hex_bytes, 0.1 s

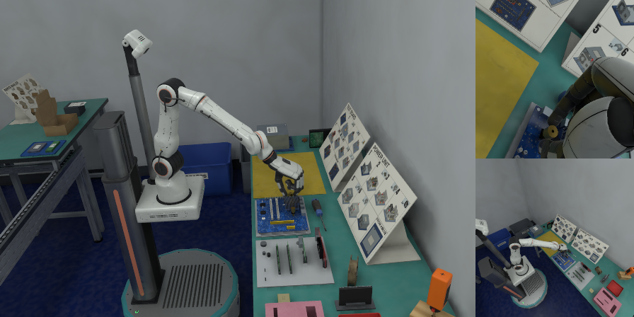R 140 996 1564, -1 100 -1, 100 1 -5, 9, tips 21 45 176, 22 88 178, 9 62 105, -14 58 93, -31 55 85. Base. Camera 1048, -4 46 89, 100 9 0

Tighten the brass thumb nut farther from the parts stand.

8008008008007FD74AEFF800800800800800800800800800800800800800800800800800800
